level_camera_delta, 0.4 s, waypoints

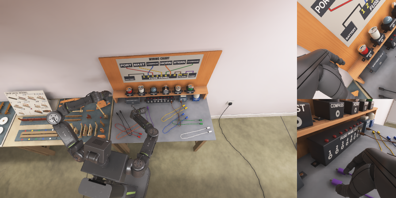R -155 1468 734, -14 82 55, 97 0 25, 15, tips 12 20 104, 13 59 105, 5 37 62, -9 34 55, -18 33 50. L -402 1107 654, 0 100 0, -24 0 -97, 60, tips 13 11 103, 13 -88 104, 5 -37 63, -8 -34 55, -18 -32 50. Base. Camera 1538, -6 87 50, 100 6 0

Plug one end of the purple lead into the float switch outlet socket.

R512551518500499500499t500501500i500500500m500500500r500500500l500500499 L500500500500500500499t500500500i500499500m500500500r500500500l500500500 B500500500
